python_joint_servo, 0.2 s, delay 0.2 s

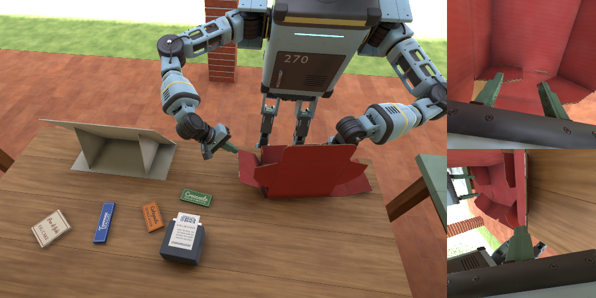R joints 96 60 -99 88 135 -66 -11, 458 -261 147, -16 71 -69, 29 -63 -72, 0. L joints 89 29 -91 100 73 -83 -14, 455 105 87, 3 -1 -100, -100 -8 -3, 61. Torso joints 482. Base. Camera 1016 -225 867, -61 -8 -79, -13 99 0
right.servo_j([1.670, 1.041, -1.725, 1.528, 2.361, -1.153, -0.189])
right.gripper.move(0.000)
left.servo_j([1.559, 0.507, -1.588, 1.737, 1.268, -1.440, -0.237])
left.gripper.move(0.061)
torso.move(0.482)
base.move(0.000, 0.000, 0.000)

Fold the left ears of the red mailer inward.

right.servo_j([1.577, 0.984, -1.741, 1.397, 2.511, -1.079, -0.172])
left.servo_j([1.546, 0.502, -1.591, 1.702, 1.289, -1.435, -0.267])
left.gripper.move(0.062)
torso.move(0.481)
